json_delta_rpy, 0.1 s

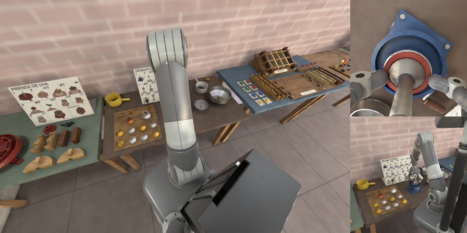R 452 -300 101, -7 -1 -100, 99 10 -7, 58, tips 0 -43 165, 30 99 175, 0 39 164, -30 100 175. Base. Camera -4 108 792, 45 -39 -80, -65 -76 0

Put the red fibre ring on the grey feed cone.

{"arm": {"grip": 0.42, "thumb": {"thumb_x": 0.0, "thumb_y": 1.2, "thumb_z": -1.2}}}
